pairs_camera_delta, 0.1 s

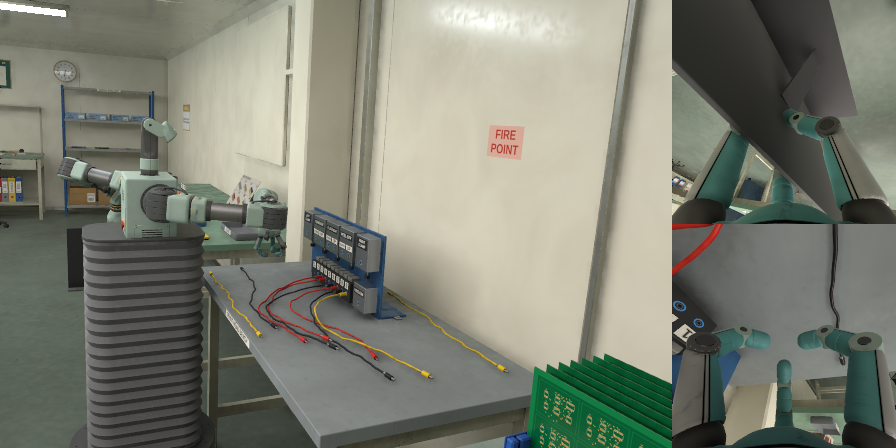R -255 124 2231, 6 93 36, -86 -13 49, 34, tips 0 -25 133, 22 13 133, -21 13 133. L -1046 68 2657, -17 90 39, 40 43 -81, 0, tips 0 7 146, 5 -6 146, -4 -6 145. Base. Camera 650, 6 -98 -18

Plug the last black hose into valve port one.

R: position x=-27 y=-8 z=+26 rotation rx=-0.3 ry=-11.0 rz=-1.2 grip=+1 thumb thumb_x=+0 thumb_y=-1 thumb_z=+0 index index_x=+0 index_y=+0 index_z=+0 middle middle_x=+0 middle_y=+0 middle_z=+0 | L: position x=+0 y=-3 z=-1 rotation rx=+0.1 ry=+0.0 rz=+0.1 grip=+57 thumb thumb_x=+0 thumb_y=-37 thumb_z=-32 index index_x=-40 index_y=+27 index_z=-49 middle middle_x=+38 middle_y=+26 middle_z=-46 | base forward=+0 left=+0 turn_left=+0.0
